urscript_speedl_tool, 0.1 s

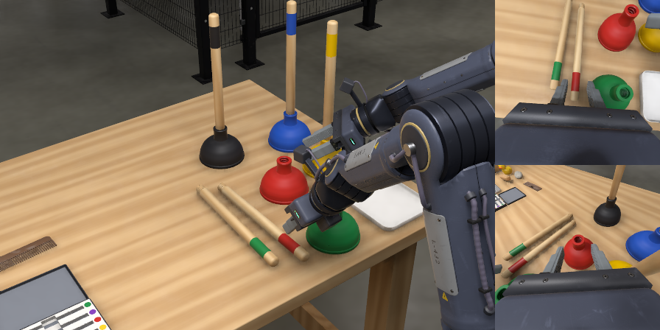R 110 756 1181, -83 55 11, 13 0 99, 52. L 76 790 976, -34 81 48, 81 0 58, 37. Camera 869, -2 56 83, 100 3 0

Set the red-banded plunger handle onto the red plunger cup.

speedl(in_tool([0.004, -0.003, 0.006, 0.00, 0.00, 0.00]), a=5) # right
rq_move(133) # right
speedl(in_tool([0.000, 0.000, 0.000, 0.00, 0.00, 0.00]), a=5) # left
rq_move(169) # left
